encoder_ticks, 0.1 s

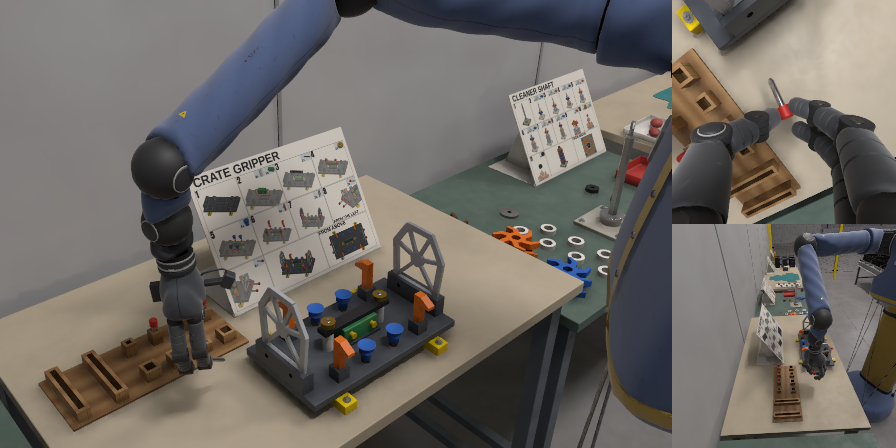R joints 95 11 -123 84 -62 11 49, 790 1 111, -8 -4 -100, -41 91 0, 9, tips 0 -14 176, 15 14 178, -15 21 179. Torso joints 905. Base. Camera 272 827 919, 27 -82 -50, -95 -32 1
3124,2169,651,2999,1339,2177,2608,9,0,-14,176,15,14,178,-15,21,179,905,0,0,2048

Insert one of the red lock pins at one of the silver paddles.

3111,2066,617,2924,1229,2264,2585,0,0,-6,173,15,-1,171,-15,21,179,905,0,0,2048
